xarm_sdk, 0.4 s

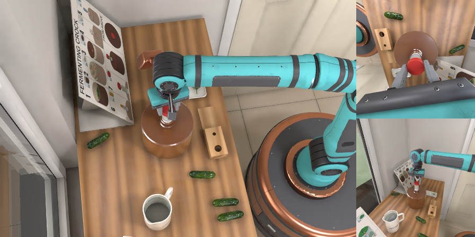R 699 2 1033, 0 0 -100, 94 34 0, 42. Camera 711 583 2224, -3 -42 -91, -100 0 4
arm.set_servo_cartesian([699.5, 2.3, 1032.6, -179.9, 0.1, 110.2])
arm.set_gripper_position(323)

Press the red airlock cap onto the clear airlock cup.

arm.set_servo_cartesian([699.7, 2.3, 1035.2, -179.7, 0.2, 110.1])
arm.set_gripper_position(223)
